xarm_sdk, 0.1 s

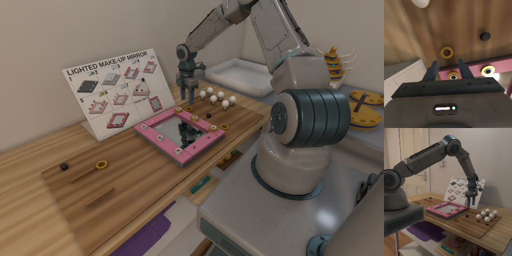R 589 -238 73, 1 0 -100, -98 21 -1, 51. Base. Camera 19 410 534, 52 -62 -59, -77 -64 0
arm.set_servo_cartesian([588.9, -238.0, 72.8, -179.7, 0.2, -101.9])
arm.set_gripper_position(395)
base.move(0.0, 0.0, 0.0)

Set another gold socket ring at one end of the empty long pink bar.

arm.set_servo_cartesian([588.7, -248.3, 54.7, -179.7, 0.2, -97.4])
arm.set_gripper_position(408)
